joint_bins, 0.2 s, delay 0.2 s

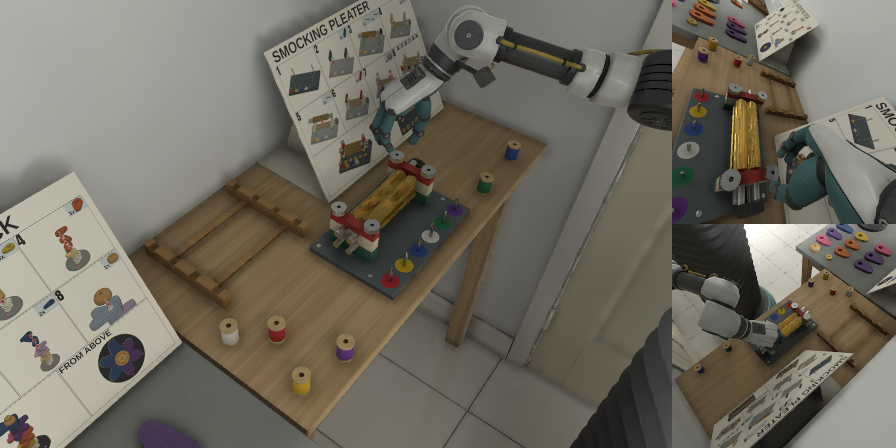R joints 21 42 75 61 -69 -38, 504 -478 126, 0 0 -100, 90 43 0, 33, tips 15 23 124, 23 70 125, 6 71 125, -10 40 66, -21 39 59. Torso joints 408. Base. Camera 536 402 789, 6 -70 -71, -99 -12 3

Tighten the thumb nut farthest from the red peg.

128 127 127 128 129 127 87 128 128 128 128 128 128 128 128 128 128 128 128 128 128 128 128 128 128 128
